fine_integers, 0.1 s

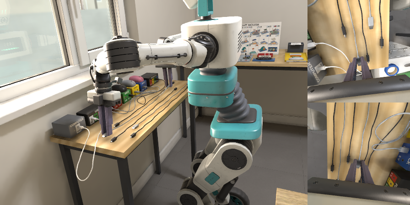R 358 -281 31, 0 -12 -99, 100 -4 0, 15. L 399 352 31, 1 12 -99, -100 9 0, 15. Base. Camera -148 1071 471, 39 -85 -36, -92 -38 -9
35819,-28125,3088,22019,21147,-1286,1482,39874,35163,3079,-20512,22533,1236,1483,0,0,0

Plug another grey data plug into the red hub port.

36017,-27521,6070,20789,22287,-1296,0,39995,34830,5653,-18965,23818,1198,0,5,-1,-1
